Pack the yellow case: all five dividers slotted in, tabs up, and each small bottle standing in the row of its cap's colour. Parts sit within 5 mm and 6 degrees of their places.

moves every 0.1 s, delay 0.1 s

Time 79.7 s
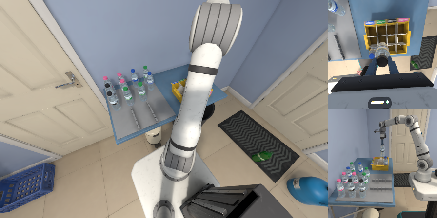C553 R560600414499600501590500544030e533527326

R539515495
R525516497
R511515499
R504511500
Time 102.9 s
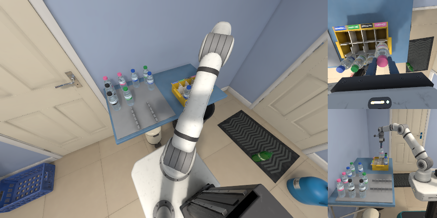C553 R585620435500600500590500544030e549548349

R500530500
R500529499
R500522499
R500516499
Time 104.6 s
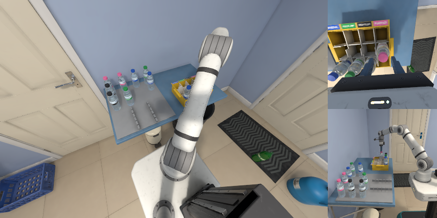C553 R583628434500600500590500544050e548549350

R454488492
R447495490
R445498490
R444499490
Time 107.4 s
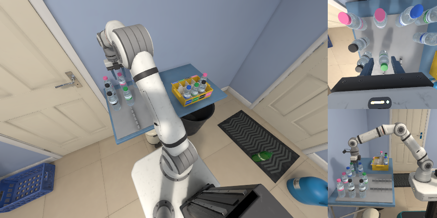C553 R427621407501600500590499544050e481539334

R449500491
R461505493
R474510496
R488512498
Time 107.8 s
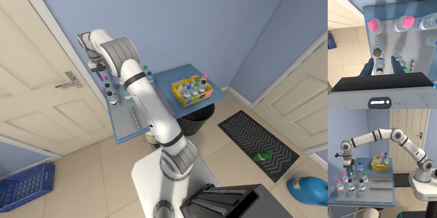C553 R406622403501600500590499544050e469548336

R496511499
hold
R501502500
hold
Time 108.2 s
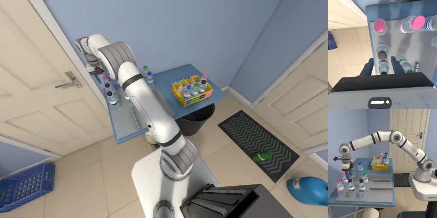C553 R403626403500600500590500544050e467550337

hold
hold
R500511500
R500521500
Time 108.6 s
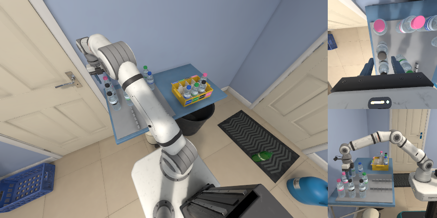C553 R403626403500600500590500544050e467550337

R500526500
R500521500
R500512500
hold
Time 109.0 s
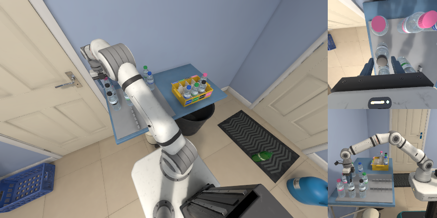C553 R403636403500600500590500544050e466552338

hold
R501500500500500500468
hold
hold
hold
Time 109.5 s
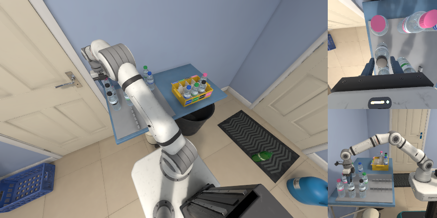C553 R403636403500600500590500544042e466552338

hold
hold
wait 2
R500486500
R501471500
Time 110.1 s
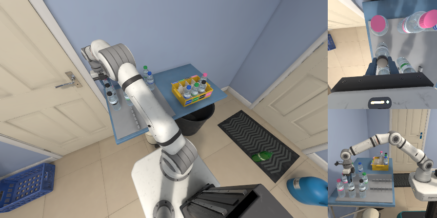C553 R403636403500600500590500544030e466552338

R506455502
R513448505
R525451512
R536459516
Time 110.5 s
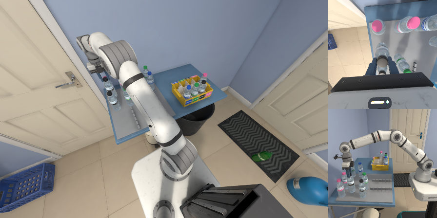C553 R406621404501600500590500544030e469549337

R544468519
R547473519
R549477519
R551480517
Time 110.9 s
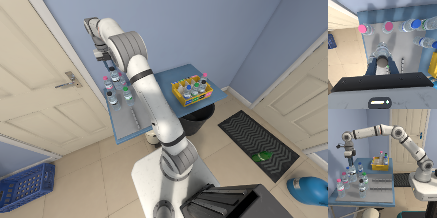C553 R422607411500600500590500544030e478543337

R553483516
R554485514
R555488512
R556490511
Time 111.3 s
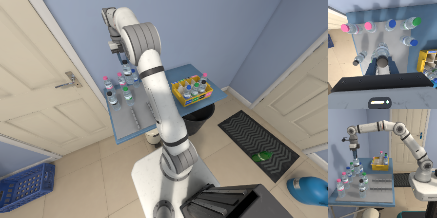C553 R444600418500600500590500544030e489537337

R557493509
R557496508
R557499506
R558501504
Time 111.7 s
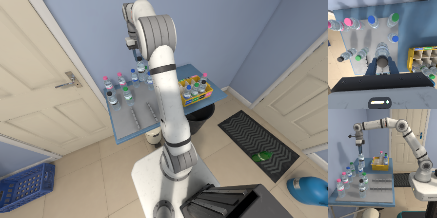C553 R467597422500600500590500544030e500533335

R558502503
R557503502
R557504502
R557504503
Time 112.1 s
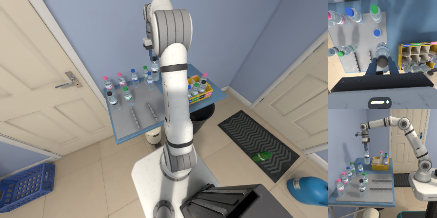C553 R491598424500600500590500544030e510530333

R558504503
R557503503
R557503502
R557503502
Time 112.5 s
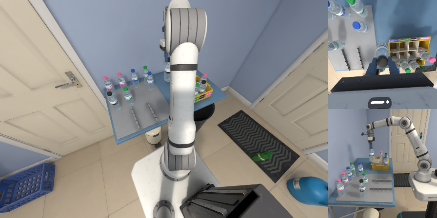C553 R515601425499600500590501544030e518530333

R558504503
R557504503
R557504503501500499500
R557503502
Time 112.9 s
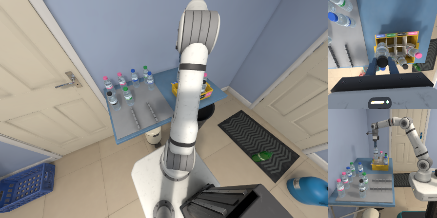C553 R539603426499600500590501544030e527531335

R557504502
R554505503
R542508502
R527511501
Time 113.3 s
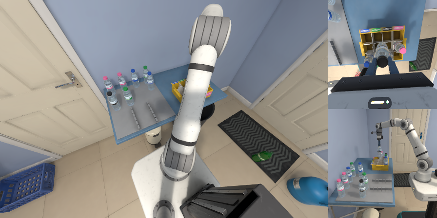C553 R562605428500600500590500544030e536535338

R512512500
R504510500
R500506499
hold
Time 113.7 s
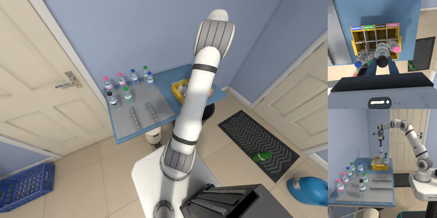C553 R570610428500600501590500544030e540537340

hold
hold
hold
R501505500
R501512499
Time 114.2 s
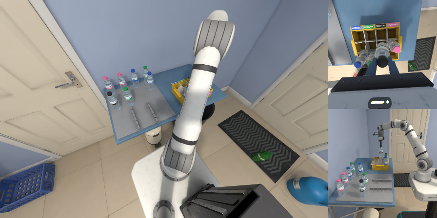C553 R570611428500600500590500544030e540537340

R501518499
R500519499
R500520500
R500521499
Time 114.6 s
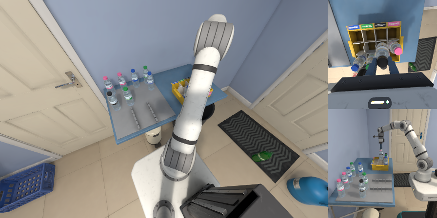C553 R570618428500600501590500544030e540538341

R500526499
R500530499
R500529500
R500523500
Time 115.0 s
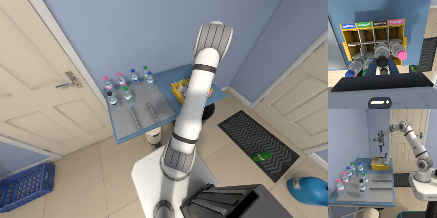C553 R570630428500600501590500544030e541540343

R500516500
R500511499500500500520
R500506500
hold
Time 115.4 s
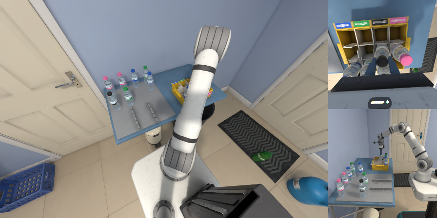C553 R570637428500600501590500544037e542542345

hold
hold
hold
R499487499
R497476499
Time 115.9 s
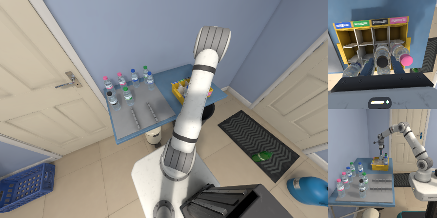C553 R570637428500600501590500544050e542542346

R490472497
R480479494
R465487491
R453493488
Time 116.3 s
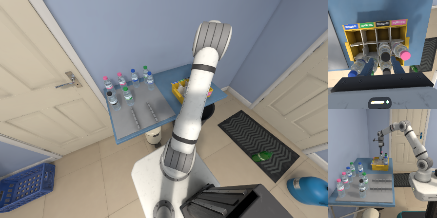C553 R566628426500600501590500544050e539538342

R447497486
R446498486
R446498486499500501500
R445497486
